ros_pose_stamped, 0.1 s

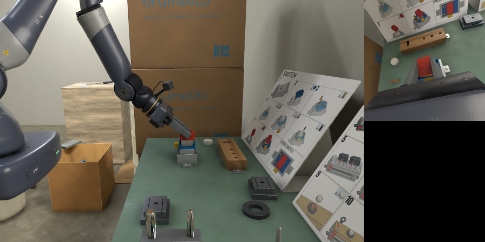R 541 175 89, 76 -1 -65, -2 -100 0, 33. Base. Camera 495 -627 329, 4 97 -25, 100 -4 -1
pose: {position: {x: 0.5412, y: 0.1754, z: 0.0887}, orientation: {x: 0.907, y: -0.007, z: 0.420, w: 0.003}}
gripper: {position: 0.0330}
base: {forward: 0.0000, left: 0.0000, turn_left: 0.000}

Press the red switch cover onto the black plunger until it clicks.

pose: {position: {x: 0.5414, y: 0.1752, z: 0.0936}, orientation: {x: 0.907, y: -0.007, z: 0.421, w: 0.003}}
gripper: {position: 0.0004}
base: {forward: 0.0000, left: 0.0001, turn_left: 0.000}
